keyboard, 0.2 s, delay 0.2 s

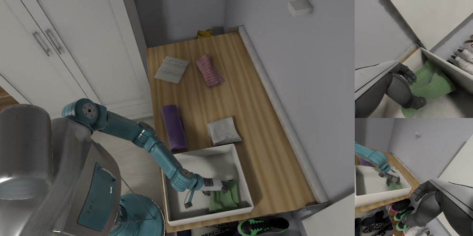R -17 883 -14, -7 95 32, 72 -17 67, 51, tips 15 14 124, 21 79 125, 4 80 125. L 57 1076 295, 16 99 -2, -98 15 -16, 53, tips 15 -13 125, 21 -81 125, 4 -82 125. Base. Camera 1915, -9 84 54, 99 11 0

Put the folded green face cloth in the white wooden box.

R> x1 L> d5 f3 w2 j2 x1
